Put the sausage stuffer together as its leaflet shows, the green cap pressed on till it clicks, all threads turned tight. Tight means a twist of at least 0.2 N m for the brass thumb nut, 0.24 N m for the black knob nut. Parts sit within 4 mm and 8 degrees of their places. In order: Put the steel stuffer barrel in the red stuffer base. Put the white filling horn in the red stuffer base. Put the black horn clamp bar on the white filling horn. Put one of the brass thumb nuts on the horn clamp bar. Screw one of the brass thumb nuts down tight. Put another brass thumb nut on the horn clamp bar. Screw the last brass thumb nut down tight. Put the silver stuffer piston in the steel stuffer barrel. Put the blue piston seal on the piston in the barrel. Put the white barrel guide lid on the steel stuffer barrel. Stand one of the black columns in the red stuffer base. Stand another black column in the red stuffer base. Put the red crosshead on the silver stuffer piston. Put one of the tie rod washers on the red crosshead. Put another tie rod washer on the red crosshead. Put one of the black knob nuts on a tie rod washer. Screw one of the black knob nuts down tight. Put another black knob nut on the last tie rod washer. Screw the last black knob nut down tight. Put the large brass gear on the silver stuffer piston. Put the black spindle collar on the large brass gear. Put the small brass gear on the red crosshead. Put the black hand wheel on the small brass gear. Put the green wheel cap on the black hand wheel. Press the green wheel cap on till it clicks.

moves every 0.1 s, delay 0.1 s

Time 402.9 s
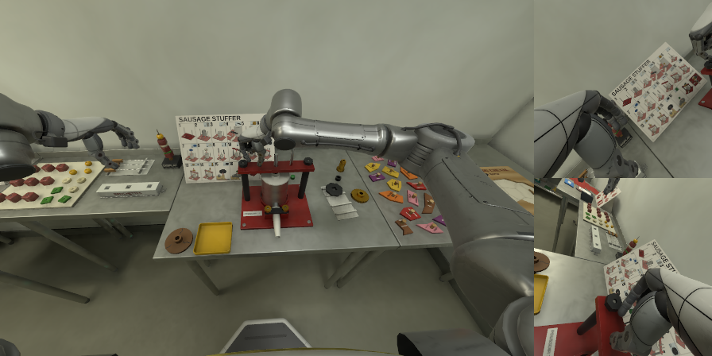C546 R487603372500600500416500554026t514521634i516579635m506547581r489543571e592562332 L399580352504598517479517404060t512487634i525411635m507411636r489410632e348525241 E497546

R500499501i500501500
R502498499i500492500
Ri500490500
hold
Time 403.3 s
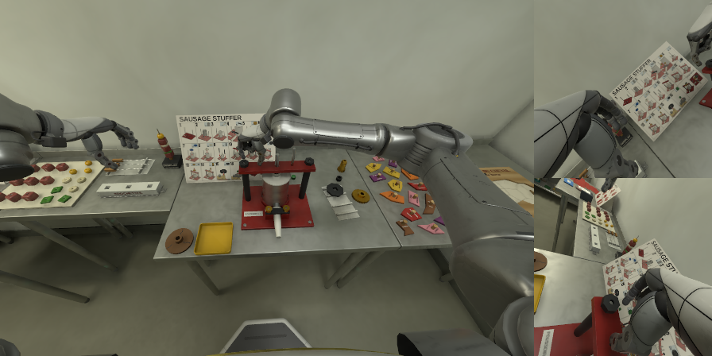C546 R488603373500600500416500554029t514520634i516585636m506547580r489543571e593562332 L400580352504598517479517404060t512487634i525411635m507411636r489410632e349524241 E497546

hold
hold
Ri500499500
R501499499
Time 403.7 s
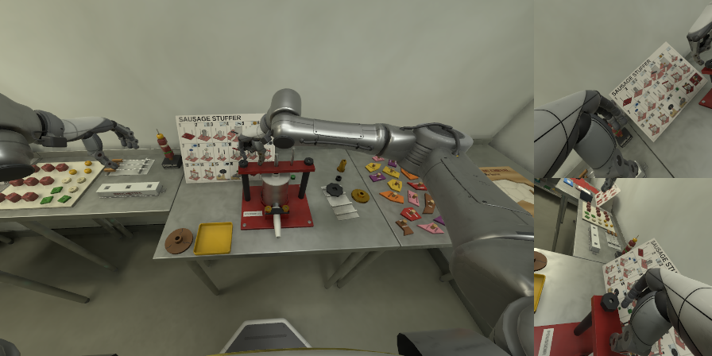C546 R488603373500600500416500554028t514520634i516582635m506547580r489543571e593562332 L399580352504598517479517404060t512487634i525411635m507411636r489410632e349524241 E497546

hold
R501499499
R496499499
R491499498
R489499496
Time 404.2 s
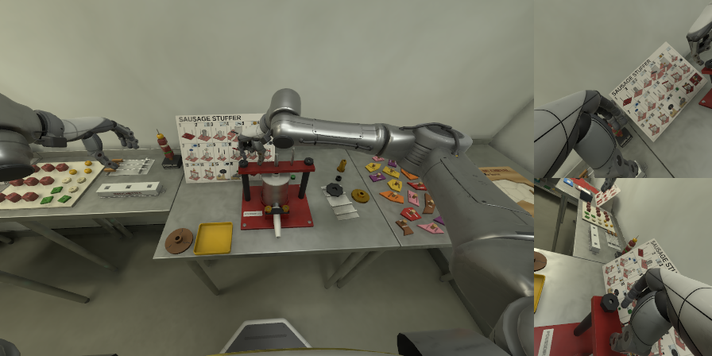C546 R486603374500600500416500554028t514520634i516582635m506547580r489543571e591562333 L399580352504598517479517404060t512487634i525411635m507411636r489410632e349524241 E497546

R490499494
R491498491
R492498489
R493499487
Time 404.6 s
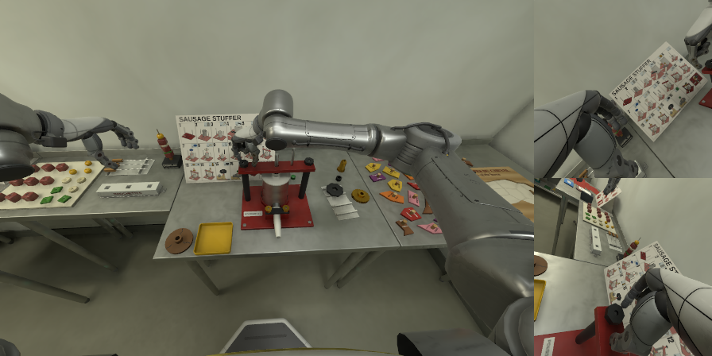C546 R482603371500600500416500554028t514520634i516582635m506547580r489543571e588563334 L400580352504598517479517404060t512487634i525411635m507411636r489410632e349524241 E497546

R493500487
R496500491
hold
hold
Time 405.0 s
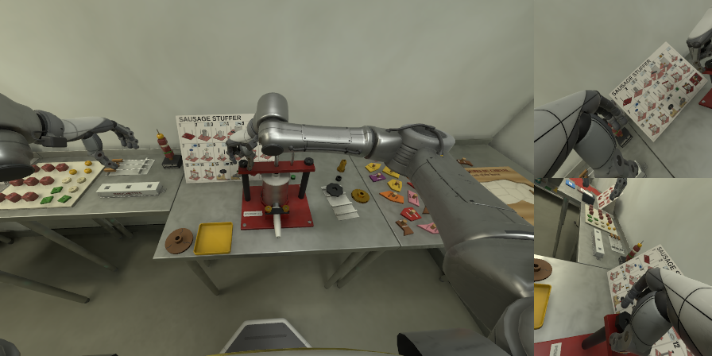C546 R479603367500600500416500554028t514520634i516582635m506547580r489543571e587564334 L400580352504598517479517404060t512487634i525411635m507411636r489410632e349524241 E497546

hold
Rt500503500i500496500
R502498499
R507498496t501515497i502485497m500500497r500501498e505496499
R512499492t500501500i500498500m501500500r500501500
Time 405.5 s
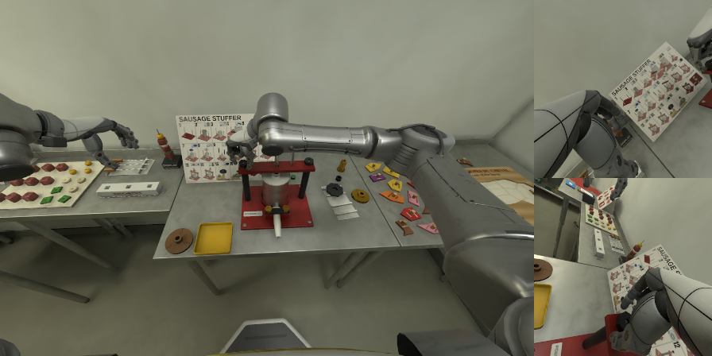C546 R480603366500600501416500554016t515529633i517575635m507547579r489544570e588563334 L400580352504598517479517404060t512487634i525411635m507411636r489410632e349524241 E497546

R513499491t500506499i500493499m501500500r500500499
R512500493t500512497i502481495m500500498r500500498
R509500496t501520495i503471493m500500496r500500497
Rt500514496i503470493r500500497
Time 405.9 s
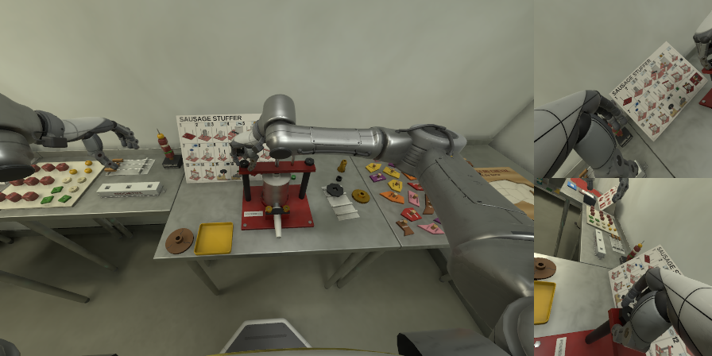C546 R483603364499600501415499553009t517540631i516583636m507547577r489544569e592563332 L400581351504598517479517404060t512487634i525411635m507411636r489410632e350524241 E497546

R508501499t497485504i500494500m500500503r500499503
R510501500t496480505i500494499
R510500501i500492499r500500503
R509501504i500487499
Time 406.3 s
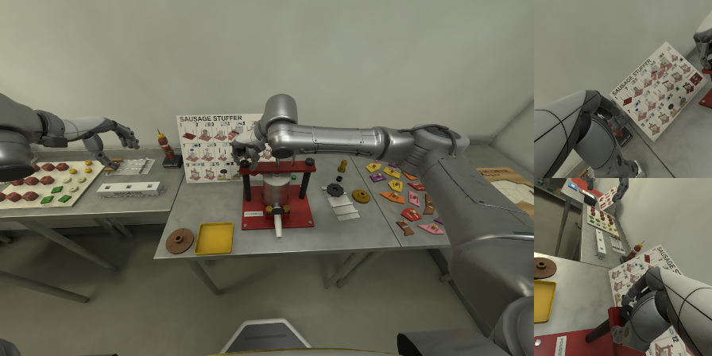C546 R484603365499600501415499553026t515526634i517589636m507547580r489543571e593563332 L400580352504598517479518404060t512487634i525411635m507411636r489410632e350524241 E497546

R508501506i500482498
R508501507i499480498
Ri499478497
Ri499477497
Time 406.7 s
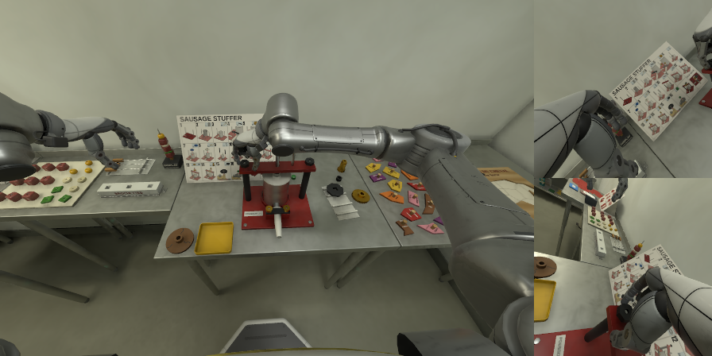C546 R485603366499600500415499552027t514524634i518587636m507547580r489543571e594563332 L400580352504598517479517404060t512487634i525411635m507411636r489410632e350525242 E497546

Ri499476496
Ri499474495
Ri500472495
R510501503i500471494
R511501503i500470493
R512501504i500469493
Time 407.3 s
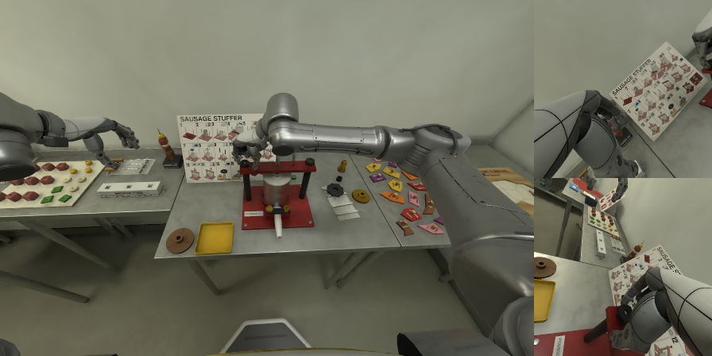C546 R485603366499600500415499552026t514524634i518586636m507547580r489543571e594563332 L400580352504598517479517404060t512487634i525411635m507411636r489410632e351525242 E497546

R513501505i501467492
R514501505i501466492
R514501505i502464491
Ri502463490
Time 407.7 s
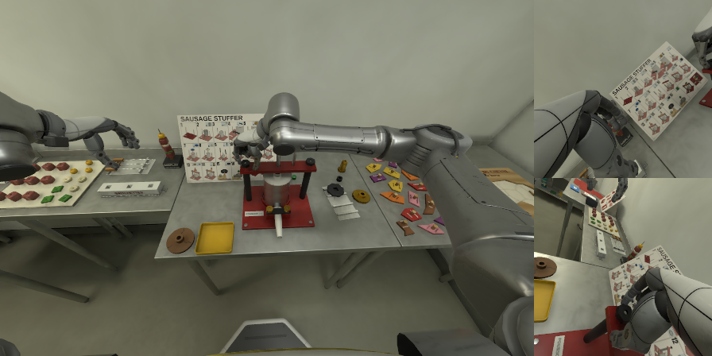C546 R485603367499600500414499551026t514524634i517586636m507547580r489543571e595563332 L401581352504598517480517404060t512487634i525411635m507411636r489410632e351525242 E497546

Ri502462489
hold
hold
hold
R516501505
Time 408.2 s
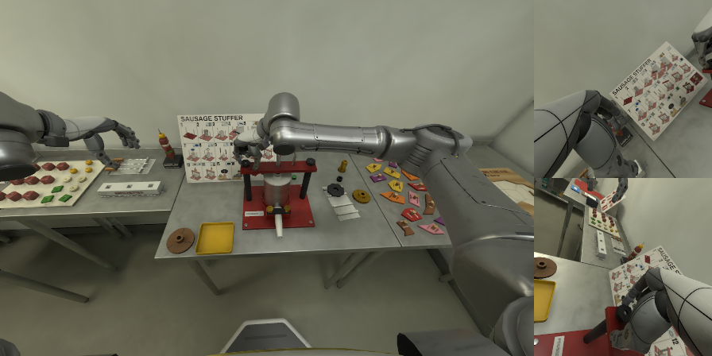C546 R485603367499600500414499551026t514524634i515586636m507547580r489543571e595563332 L401581352504598517479517404060t512487634i525411635m507411636r489410632e351525242 E497546

hold
R516501506
R516501506
hold
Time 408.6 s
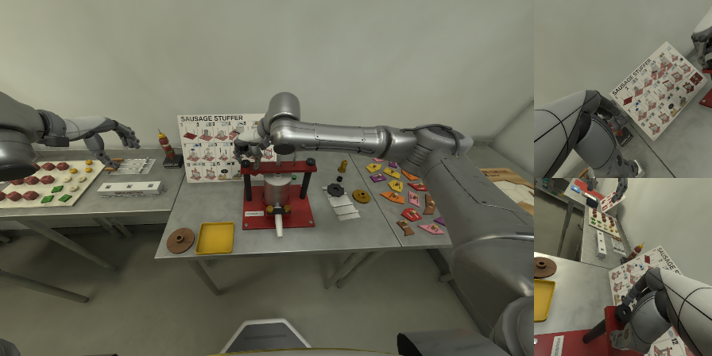C546 R486603367499600500414499551026t514524634i515586636m507547580r489543571e596563332 L401581352504598517479517404060t512487634i525411635m507411636r489410632e351525242 E497546

R516501505
hold
hold
R509501505t500497500i504464490
R503501505
